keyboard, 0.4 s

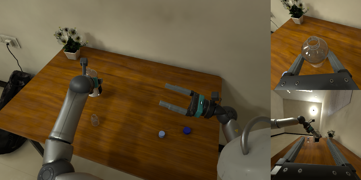R 120 543 473, -94 -12 32, 32 0 95, 80. L -180 609 602, -5 66 75, 99 -7 13, 67. Camera 1458, 1 74 67, 100 -1 0

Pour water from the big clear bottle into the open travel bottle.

L> d55 r28 s21 k1 e5 l14 x5
